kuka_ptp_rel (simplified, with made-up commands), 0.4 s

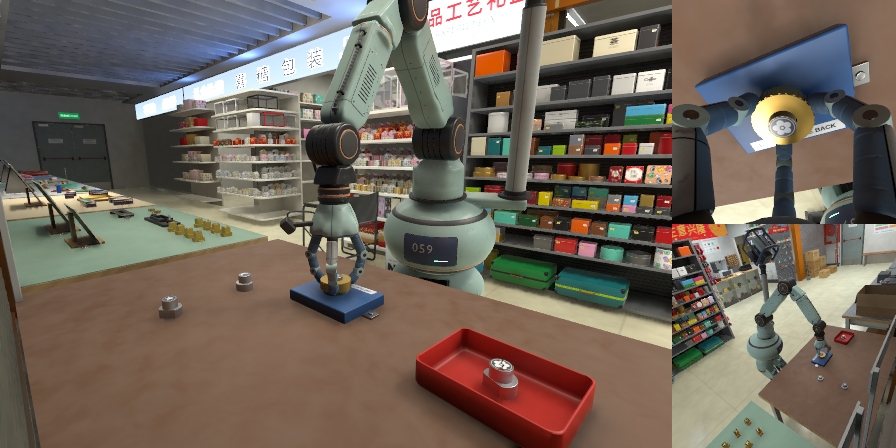R joints 14 34 108 5 31 144, 442 -118 45, 0 1 -100, -95 -30 0, 50, tips 0 -34 146, 28 15 145, -29 17 145. Torso joints 274. Base. Camera 1007 132 280, -90 -39 -20, -40 92 -1

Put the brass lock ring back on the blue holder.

PTP_REL {A1 -0.07, A2 0.01, A3 0.16, A4 -0.12, A5 -0.37, A6 20.10}
GRIP(57.5)
SET_thumb({thumb_x 0.0, thumb_y -29.5, thumb_z 10.2})
SET_index({index_x 33.7, index_y 20.2, index_z 16.8})
SET_middle({middle_x -34.2, middle_y 23.6, middle_z 17.7})
